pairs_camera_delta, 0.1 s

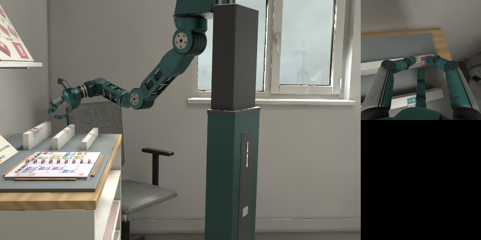R -579 -35 2010, -78 59 19, 39 23 89, 24, tips 0 -21 153, 17 10 153, -17 10 152. Base. Camera 1205, 2 -99 -12

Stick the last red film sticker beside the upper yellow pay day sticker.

position x=-5 y=+6 z=+23 rotation rx=+0.8 ry=+0.0 rz=+2.4 grip=+1 thumb thumb_x=+0 thumb_y=+1 thumb_z=+0 index index_x=+0 index_y=+0 index_z=+0 middle middle_x=+0 middle_y=+0 middle_z=+0 | base forward=+0 left=+0 turn_left=+0.0
